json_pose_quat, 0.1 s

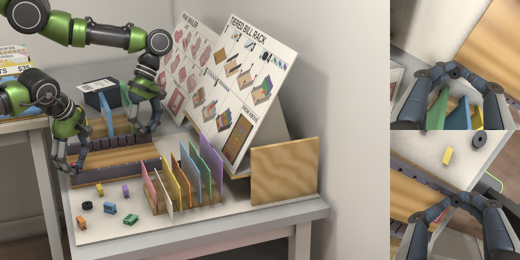R 394 -66 65, -3 -1 -100, -82 -58 3, 13, tips 0 -15 145, 12 15 146, -12 16 146. L 617 97 65, 4 2 -100, -90 -44 -5, 11, tips 0 17 144, 12 -7 146, -12 -15 146. Base. Camera 352 -1324 691, 25 88 -41, 95 -29 -5
{"right": {"position": [0.394, -0.066, 0.065], "rotation": [0.010, 0.888, -0.460, -0.010], "gripper": 0.013, "thumb": [0.000, -0.015, 0.145], "index": [0.012, 0.015, 0.146], "middle": [-0.012, 0.016, 0.146]}, "left": {"position": [0.617, 0.097, 0.065], "rotation": [0.021, -0.849, 0.528, -0.012], "gripper": 0.011, "thumb": [0.000, 0.017, 0.144], "index": [0.012, -0.007, 0.146], "middle": [-0.012, -0.015, 0.146]}, "base": [0.000, 0.000, 0.000]}

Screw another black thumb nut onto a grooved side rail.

{"right": {"position": [0.395, -0.066, 0.064], "rotation": [0.011, 0.888, -0.459, -0.010], "gripper": 0.000, "thumb": [0.000, -0.002, 0.140], "index": [0.012, 0.004, 0.142], "middle": [-0.012, 0.002, 0.141]}, "left": {"position": [0.613, 0.099, 0.064], "rotation": [0.016, -0.696, 0.718, -0.012], "gripper": 0.000, "thumb": [0.000, 0.004, 0.139], "index": [0.012, -0.005, 0.146], "middle": [-0.012, 0.001, 0.139]}}
